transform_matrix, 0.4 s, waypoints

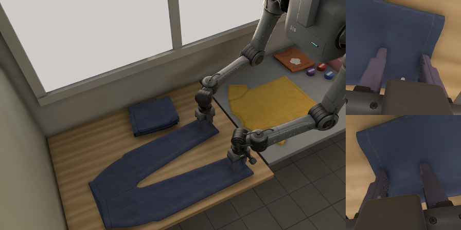R 477 -166 23, -1 0 -100, 100 0 -1, 50. L 464 133 24, 0 0 -100, -100 0 0, 50. Base. Camera 1009 861 1355, -22 -65 -73, -91 41 -9
right matrix: 0.001 1.000 -0.006 0.477 1.000 -0.001 0.000 -0.166 0.000 -0.006 -1.000 0.023; gripper: 0.050
left matrix: -0.003 -1.000 -0.004 0.464 -1.000 0.004 -0.004 0.133 0.004 0.003 -1.000 0.024; gripper: 0.050
base: 0.000 0.000 0.000

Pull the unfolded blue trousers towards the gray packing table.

right matrix: 0.001 1.000 0.003 0.478 1.000 -0.001 -0.002 -0.166 -0.002 0.003 -1.000 0.015
left matrix: 0.005 -1.000 -0.002 0.463 -1.000 -0.005 0.004 0.133 -0.004 0.002 -1.000 0.016
